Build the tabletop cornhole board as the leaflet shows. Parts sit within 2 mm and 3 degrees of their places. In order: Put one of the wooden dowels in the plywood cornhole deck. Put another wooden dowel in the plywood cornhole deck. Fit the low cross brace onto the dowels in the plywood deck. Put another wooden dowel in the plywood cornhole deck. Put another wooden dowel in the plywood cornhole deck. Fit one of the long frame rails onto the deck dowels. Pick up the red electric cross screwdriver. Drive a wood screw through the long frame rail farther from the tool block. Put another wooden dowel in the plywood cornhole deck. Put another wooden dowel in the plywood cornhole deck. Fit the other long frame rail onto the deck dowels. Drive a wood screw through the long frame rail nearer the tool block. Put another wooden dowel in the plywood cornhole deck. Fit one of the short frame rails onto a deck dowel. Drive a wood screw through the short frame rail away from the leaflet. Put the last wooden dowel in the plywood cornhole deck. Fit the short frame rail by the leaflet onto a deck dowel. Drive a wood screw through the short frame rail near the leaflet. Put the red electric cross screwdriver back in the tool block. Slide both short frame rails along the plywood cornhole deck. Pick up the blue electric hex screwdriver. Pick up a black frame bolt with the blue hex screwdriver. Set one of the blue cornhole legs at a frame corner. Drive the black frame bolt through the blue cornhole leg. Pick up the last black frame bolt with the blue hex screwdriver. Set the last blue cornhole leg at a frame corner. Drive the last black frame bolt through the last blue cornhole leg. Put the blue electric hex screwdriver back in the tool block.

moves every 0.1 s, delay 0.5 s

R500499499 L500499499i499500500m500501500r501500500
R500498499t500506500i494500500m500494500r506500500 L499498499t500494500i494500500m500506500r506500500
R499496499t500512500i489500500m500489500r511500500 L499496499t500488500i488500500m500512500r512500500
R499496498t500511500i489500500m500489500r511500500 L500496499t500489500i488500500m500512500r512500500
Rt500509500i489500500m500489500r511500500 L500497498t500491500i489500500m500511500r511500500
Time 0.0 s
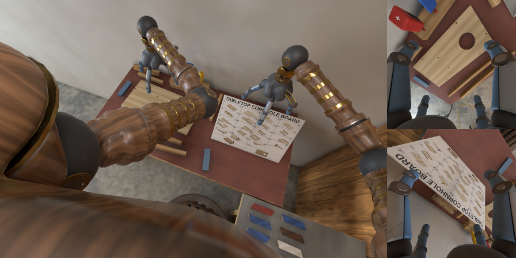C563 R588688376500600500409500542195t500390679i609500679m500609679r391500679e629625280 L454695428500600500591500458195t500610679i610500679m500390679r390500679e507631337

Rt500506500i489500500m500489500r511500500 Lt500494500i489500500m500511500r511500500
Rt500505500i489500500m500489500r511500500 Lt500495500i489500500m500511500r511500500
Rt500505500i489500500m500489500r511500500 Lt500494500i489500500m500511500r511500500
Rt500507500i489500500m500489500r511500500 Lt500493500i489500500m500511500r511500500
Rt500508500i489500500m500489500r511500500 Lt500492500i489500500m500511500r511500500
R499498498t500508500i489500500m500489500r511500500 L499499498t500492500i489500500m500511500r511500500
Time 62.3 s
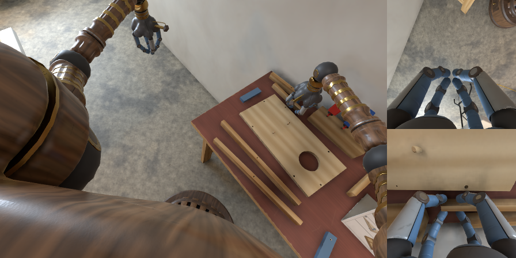C563 R643714389512599507524490597036t500472679i528500679m500528679r473500679e631622281 L445674455500600500543500410013t500517679i517500679m500483679r483500679e403611359

Rt500509494i484501492m501484491r516498491
Ri486502493m501486493r514498493
Ri488503494m503488494r512496494
Ri490505495
Rr512495495
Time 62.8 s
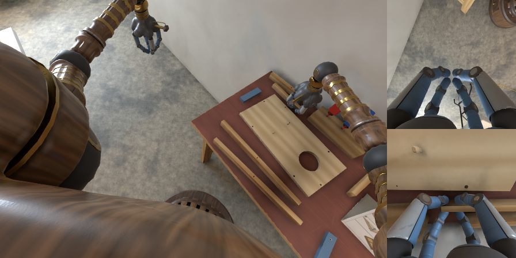C563 R643714389512599507524490597028t500476679i524499678m499524679r476501679e631622281 L445674455500600500543500410013t500517679i517500679m500483679r483500679e403611359

Rm505489495r512494495
hold
R500494498
R500485498i490506495r512493494
R499473498
R498460497i489507495m506489495r511492494e511487499
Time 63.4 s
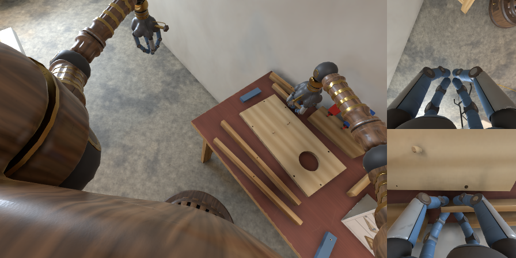C563 R643714389512599507524490597025t500477678i521498677m498522677r478503678e631622281 L445674455500600500543500410013t500517679i517500679m500483679r483500679e403611359

R497461494500497500500e513486497
R496473492499490500500
R496487490499485501500i489508494m506489494r511491494
R497495490499483501500
R497499490498483501500
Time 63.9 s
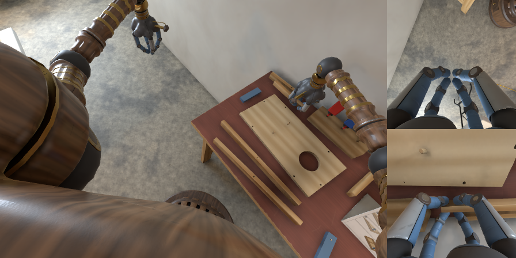C563 R642703388512599507524490597025t500477678i521498678m498522678r478503678e635619279 L445674455500600500543500410013t500517679i517500679m500483679r483500679e402611359

R496500490498483501500m507489494r511490494
R496500489498482501500
R496499489499482500500e505496496
R497499490499482500500i489509494m508489494e505495496
R497500490498482501500e504496497
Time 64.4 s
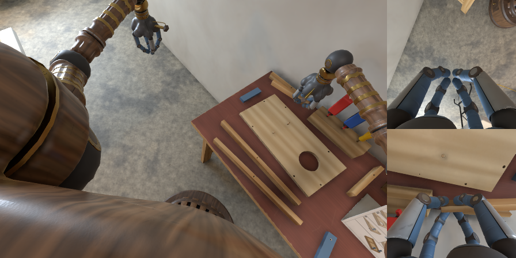C563 R640695384510599508497492600025t500477678i521498678m498522678r478502678e640617274 L445674455500600500543500410013t500517679i517500679m500483679r483500679e402611359

R496500489498483501500e504497497
R496500489499483501500
R496499490499482501500
R496500489498482501500
R496500489498482501500
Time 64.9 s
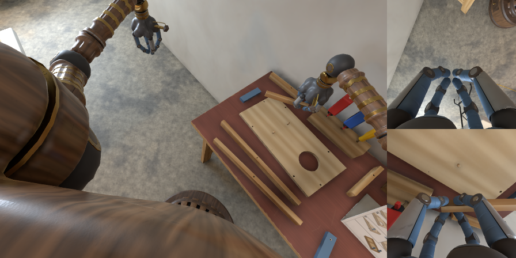C563 R638696379506599508462495592025t500477678i521498678m498522678r478502678e644616269 L445674455500600500543500410013t500517679i517500679m500483679r483500679e403612359

R496499490499483501500t499508496i489510494m509489494
R496499490499483501500
R497500490498482500500e504493500
R497500490498482500500e503493502
R496500490498482501500e502495500
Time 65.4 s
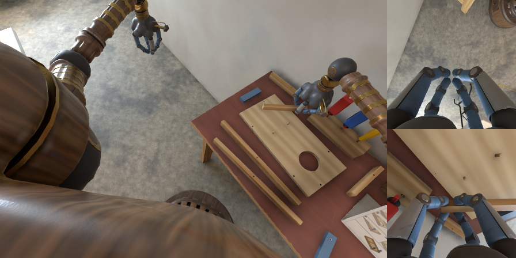C563 R635696374503600507433497574025t500477678i521498678m498522678r478502678e647615265 L445674455500600500543500410013t500517679i517500679m500483679r483500679e403611359

R496500491499483501500e502496500
R497500492499483501500
R498505493499486500500
R498513494499493500500
R498514495
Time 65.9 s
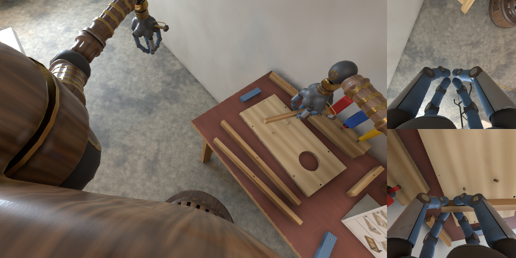C563 R633697369500600504412498547025t500477678i522498678m498522678r478502678e649613263 L445674455500600500543500410013t500517679i517500679m500483679r483500679e403611359

R500507497
hold
hold
hold
hold
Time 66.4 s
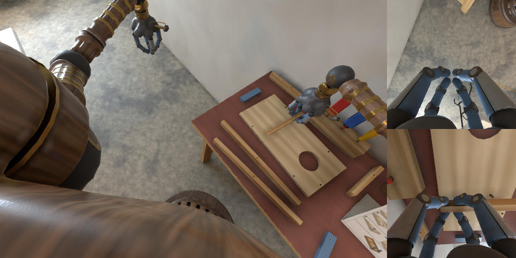C563 R631701366499600503404498528025t500477678i522498678m498522678r478502678e649613262 L445674455500600500543500410013t500517679i517500679m500483679r483500679e403611359

R499504498501500501500
R498508498
R499506498500499501500t499509495m510489494
R500502499
R500503499
R500505498
R501506498
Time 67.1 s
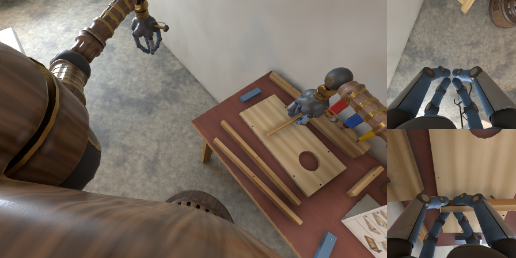C563 R631703366499600503404498529025t500477678i522498678m498522678r478502678e649615261 L445674455500600500543500410013t500517679i517500679m500483679r483500679e403611359

R501507499
R500509499
R500510499
hold
hold
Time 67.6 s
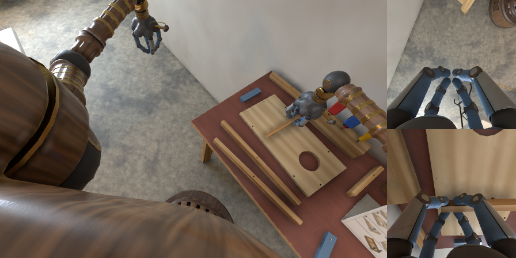C563 R631706366498600503404497528025t500477678i521498678m498522678r478502678e648616261 L445674455500600500543500410013t500517679i517500679m500483679r483500679e403611359

hold
hold
hold
R499498498
R499492498t499509495i490510495
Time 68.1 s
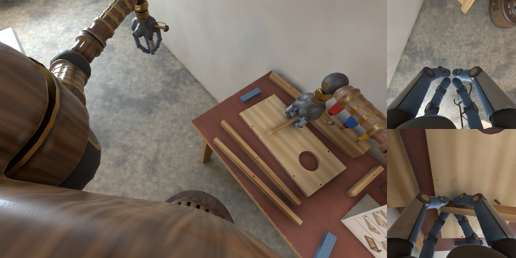C563 R631708366497600503404497528024t500477678i521498677m498521677r478502678e647617262 L445674455500600500543500410013t500517679i517500679m500483679r483500679e403611359

R499487498t499509495e503493502
R500484498t499509496e504491503
R500486498t499509496e502493503
R500488499t499509496
Rt499509495
R500497499t499509495
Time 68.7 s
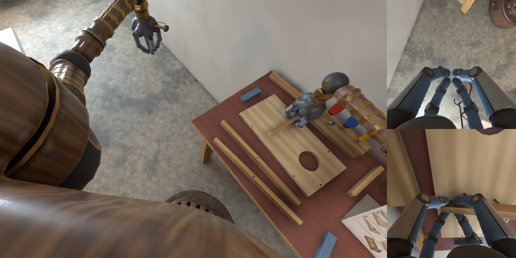C563 R631706366498600503404497528025t500478677i521498677m499522678r478502678e648616261 L445674455500600500543500410013t500517679i517500679m500483679r483500679e403611359

R500499499t499509495
Rt499509496
Rt498509496
Rt498509495
Rt498509495
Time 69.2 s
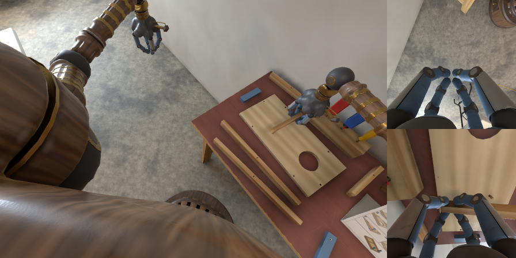C563 R631701366498600503404497528025t500478678i521498677m499522678r478502678e650614261 L445674455500600500543500410013t500517679i517500679m500483679r483500679e403612359

Rt498509495
R500500499t498509495
R501504499503500496500t498509495
R501509500505501491500t498509495
R500509500505501490500t498509496
R500507500505500492500t498509496
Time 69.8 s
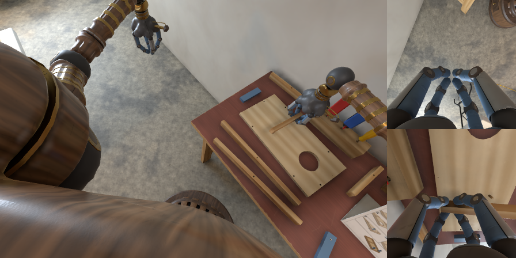C563 R631701366498600503404497528025t500478678i521498677m499522678r478502678e650613261 L445674455500600500543500410013t500517679i517500679m500483679r483500679e403612359

Rt498509495
R501501498t498509495
R501503498500500499500t498509495
R500506498t498509495
R500507499t498509495
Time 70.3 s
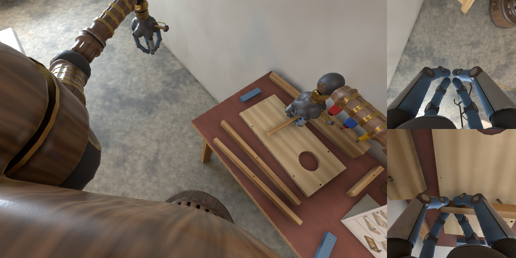C563 R631705367511599511405508529025t500478678i521498678m499522678r478502678e650615259 L445674455500600500543500410013t500517679i517500679m500483679r483500679e403612359

R500507499t498509495
R500507499t498509495
R500509499t498509495
Rt498509495
Rt498509495
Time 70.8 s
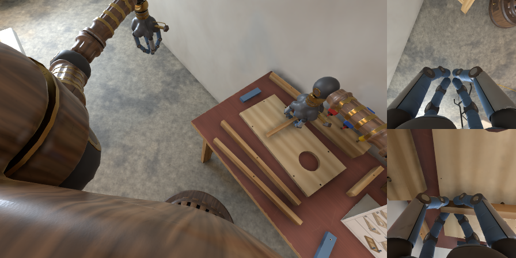C563 R632707366513599511405509529024t500478678i521498677m499522677r478502678e649617259 L445674455500600500543500410013t500517679i517500679m500483679r483500679e403612359

Rt499509496
Rt499509496
Rt499509495i491510496r512490494
Rt498509495
Rt499509495
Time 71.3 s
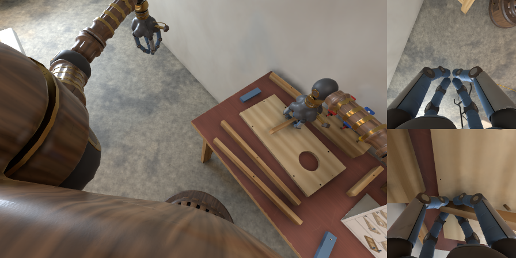C563 R632709367513599511405509529024t500477678i521497677m498521677r478502678e648618260 L445674455500600500543500410013t500517679i517500679m500483679r483500679e403612359

Rt499509495
Rt499509495
R499497498t499509495
R499491498t499509495
R500487498t499509495i490510495r512490493
R501485499t499509495m509489494e504491503
R500485499t499509496
R500487499t499509496
Rt499509496r512490494
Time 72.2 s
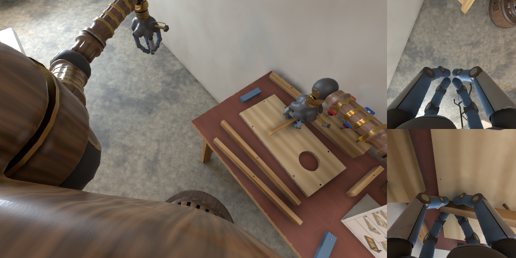C563 R631708366513599511405509529025t500478677i521498678m499522678r478502678e649617259 L445674455500600500543500410013t500517679i517500679m500483679r483500679e403611359

R501498499t498509495
Rt498509495
Rt498509495
Rt499509496
Rt499509496
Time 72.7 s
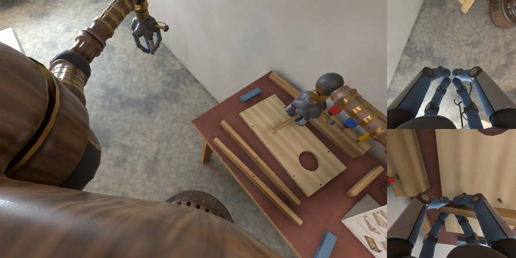C563 R632701366513599511405509529025t500478678i521498678m499522678r478502677e651614259 L445674455500600500543500410013t500517679i517500679m500483679r483500679e403611359

Rt498509495
Rt498509495
R500499497t498509495
R503500487501500498500t498509495
R507501476503500495500t498509495
R510503468504501492500t498509496
R510507466504501492500t498509496
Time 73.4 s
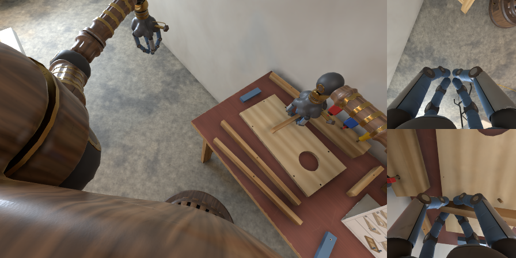C563 R632701366513599511405509529024t500478678i521498678m499522678r478502678e651614259 L445674455500600500543500410013t500517679i517500679m500483679r483500679e403611359

R506514477502500495500t498509495
R502519490t498509495
R500517498t498509495
R501511500t498509495e497502505
R500507499t498509495e498501504
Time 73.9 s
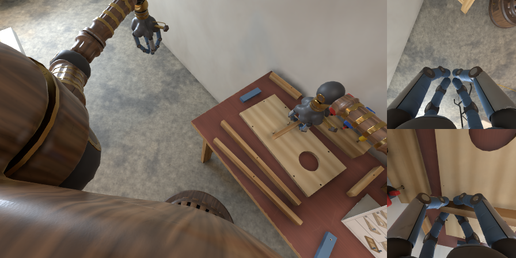C563 R635702356522596515406517530025t500478678i521498678m499522678r478502678e654616246 L445674455500600500543500410013t500517679i517500679m500483679r483500679e403611359

R500504498t498509495e498502503
R500502498t498508496e499501503
Rt498508496
Rt498509496
Rt498509495
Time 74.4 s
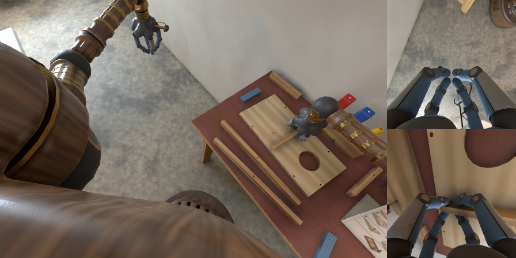C563 R636711352525596516407519530024t500478677i521498678m499522678r478502678e653619244 L445674455500600500543500410013t500517679i517500679m500483679r483500679e403611359

Rt499507496i492507496m504492495r509493495
Rt500502499i497503499m502497499r503497499
Rt500499500i501500500m500501500r499500500
Rt500498500i502500500m501501500r499500500
Rt500498500i503501500m501502500r498499500
Rt500498500i503501500m501503500r498499500
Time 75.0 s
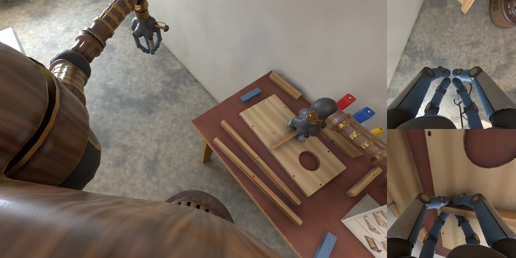C563 R636711352525596516407519530024t500478678i521498677m499522677r478502678e653619245 L445674455500600500543500410013t500517679i517500679m500483679r483500679e403611359

Rt500495500i507502501m502507501r495498500
Rt500493501i509503502m503509502r493498501
Rt500495501i511504503m503510502r495498501
Ri511504503m503509503
Ri510503503m502509502
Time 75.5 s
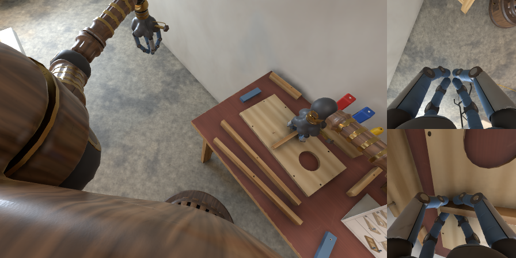C563 R636711352525596516407519530028t500475678i522497677m497523677r475503678e653619245 L445674455500600500543500410013t500517679i517500679m500483679r483500679e403611359

Ri510503503m502508503
Ri510503504
Rm501507503
Rm501507503
Ri510502504m500507503
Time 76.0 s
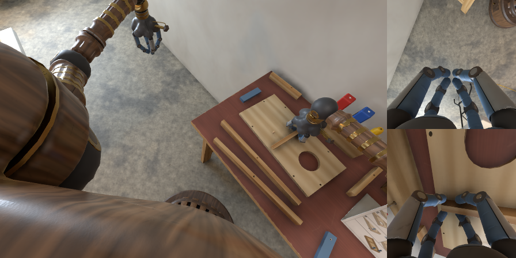C563 R637711352525596516407519530041t500469679i528499677m500529677r469500679e653619245 L445674455500600500543500410013t500517679i517500679m500483679r483500679e403611359

R499497499t500497500i514501504m500511503r496500500
R500486499i515501504
R498476497m499506501
R494470495499500502500i498499499m499497499
R486469491497500505500i492498498m499494498
R475471485493499510500
R468473482491498513500i495499499
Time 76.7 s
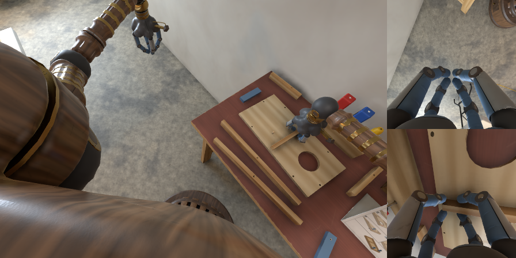C563 R636709352524596516406519530051t500467679i538502680m501538680r468500679e654617245 L445674455500600500543500410013t500517679i517500679m500483679r483500679e403611359

R467474481491498513500
R472482484492499511500e500496507
R482496490495500507500
R491505494497500504500
hold
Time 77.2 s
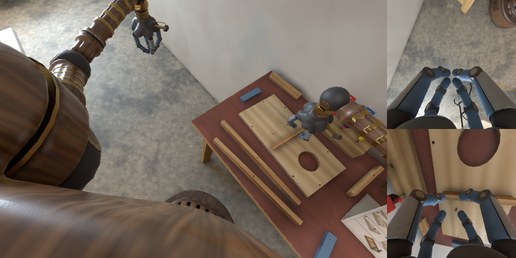C563 R627694347514599510405511528051t500466679i537500680m500536679r466500679e656613244 L445674455500600500543500410013t500517679i517500679m500483679r483500679e403611359

R500501498
hold
hold
hold
R499511498
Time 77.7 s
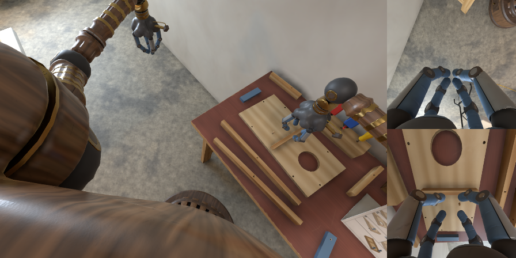C563 R616689341500600500403500526050t500466679i536500679m500535679r465500679e656613244 L445674455500600500543500410013t500517679i517500679m500483679r483500679e403611359

R498523497
R497531496500499500500
R496533496
R497529496
R499521497
R500516498
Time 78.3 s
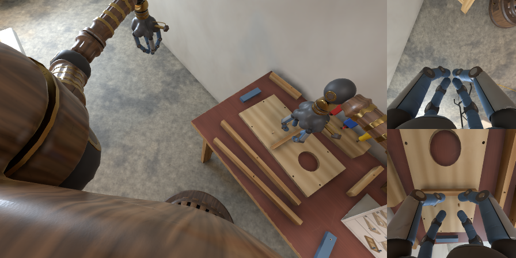C563 R616693341500600500403500526050t500466679i535500679m500535679r465500679e655615244 L445674455500600500543500410013t500517679i517500679m500483679r483500679e403611359

R500513499
R500508499
Re500498504
hold
hold
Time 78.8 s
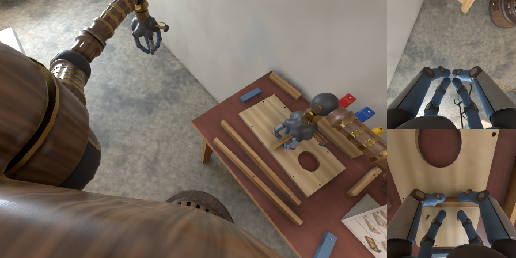C563 R614709340500600500403500525050t500466679i535500679m500535679r465500679e651622243 L445674455500600500543500410013t500517679i517500679m500483679r483500679e403611359

Rt500503500i496500499m500497500r503500500
Rt500505500i494500500m500495500r505500500
Rt500505500
Rt500505500i495500500m500495500r505500500
Rt500505500i494500500m500495500r505500500
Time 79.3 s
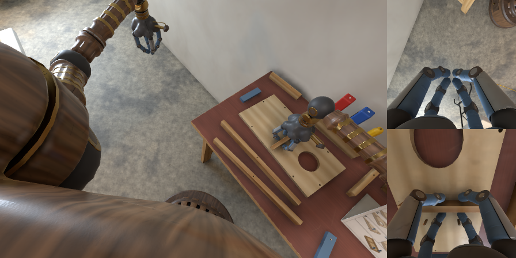C563 R614712340500600500403500525050t500466679i535500679m500535679r465500679e651622243 L445674455500600500543500410013t500517679i517500679m500483679r483500679e403611359

Rt500505500i494500500m500495500r505500500
Rt500505500i494500500m500495500r505500500
Rt500503500i494500500m500495500r506500500
Rt500501499i497500499m500498499r502499499
Rt500505497i493501496m500493496r507499496
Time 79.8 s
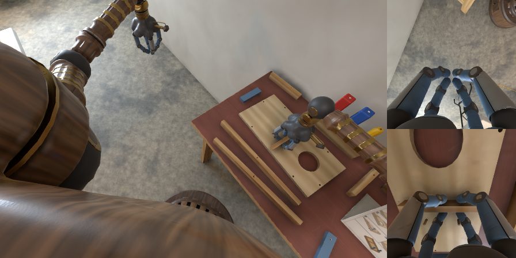C563 R614712340500600500403500525037t500473679i528500679m500529679r472500679e651622243 L445674455500600500543500410013t500517679i517500679m500483679r483500679e403611359

Rt500509495i488501493m501488493r512499493
Rt500511495i485501492m501486493r515499492
Rt500509496i487502493m502487494r514497493
Rm503489495
Ri489505494m504489495r513494493
